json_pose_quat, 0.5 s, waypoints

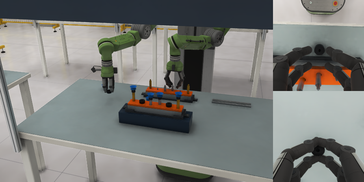R 587 -373 59, 0 0 -100, -97 -26 0, 0, tips 20 -3 145, 18 3 144, -18 2 144, -18 -3 145. L 408 -39 56, 0 0 -100, -1 100 0, 25, tips 18 21 147, 18 -20 147, -18 -21 147, -18 21 147. Base. Camera 1905 266 726, -85 -31 -42, -33 94 -3
{"right": {"position": [0.587, -0.373, 0.059], "rotation": [0.001, 0.793, -0.610, 0.000], "gripper": 0.000, "thumb": [0.020, -0.003, 0.145], "index": [0.018, 0.003, 0.144], "middle": [-0.018, 0.002, 0.144], "ring": [-0.018, -0.003, 0.145]}, "left": {"position": [0.408, -0.039, 0.056], "rotation": [0.001, -0.003, 1.000, 0.001], "gripper": 0.025, "thumb": [0.018, 0.021, 0.147], "index": [0.018, -0.020, 0.147], "middle": [-0.018, -0.021, 0.147], "ring": [-0.018, 0.021, 0.147]}, "base": [0.000, 0.000, 0.000]}

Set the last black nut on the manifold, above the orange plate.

{"right": {"rotation": [0.001, 0.793, -0.610, 0.001], "thumb": [0.018, 0.016, 0.133], "index": [0.018, -0.024, 0.126], "middle": [-0.018, -0.025, 0.126], "ring": [-0.018, 0.025, 0.126]}, "left": {"position": [0.405, -0.036, 0.017], "rotation": [0.001, 0.000, 1.000, 0.001], "index": [0.018, -0.021, 0.147]}}
